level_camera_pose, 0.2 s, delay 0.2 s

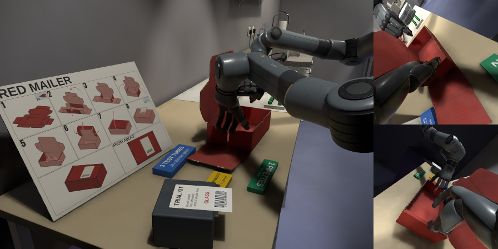R 237 290 1019, -8 99 -15, -51 -17 -85, 21, tips 17 21 124, 26 72 125, 6 44 75, -13 40 67. L 108 340 786, -27 95 -13, -35 -23 -91, 0, tips 67 -95 80, 27 -81 105, 6 -85 111, -16 -79 106. Base. Camera 404, 0 36 93, 100 1 0
R559572505492599485449483415021t500500500i500500500m500500500r500500500 L527585446473595487465477409000t500500500i500500500m500500500r500500500 B500500500

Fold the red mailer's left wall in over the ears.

R556575497494599489447488416022t500499500i500502500 L526583446474595483465474410000t501500500i500499501m499499501
